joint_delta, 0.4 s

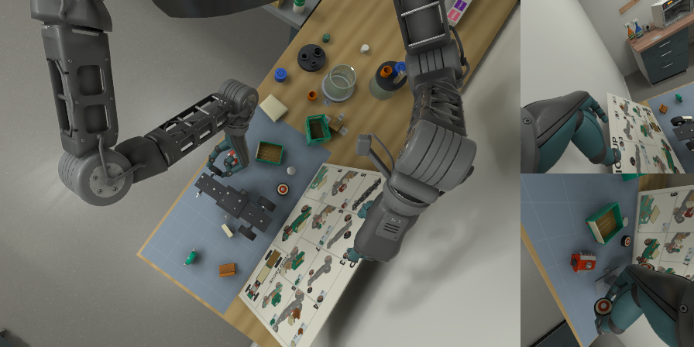R joints 62 21 -128 119 15 -104 49, 293 -154 91, 28 -81 -51, 67 55 -50, 20, tips 16 22 124, 15 69 125, 7 45 63, -10 43 56. L joints 44 17 -30 111 39 -99 12, 537 67 406, 0 0 -100, -82 57 0, 35, tips 15 -12 124, 15 -81 125, 7 -44 74, -10 -40 66. Torso joints 581. Base. Camera 492 -100 1040, -16 5 -99, 28 96 1

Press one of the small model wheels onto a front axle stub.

R510516497504497513495483t504543482i507460481m500500500r499500500 L502499499498499501500501t500500500i500500500m500500499r500500500 B500500500
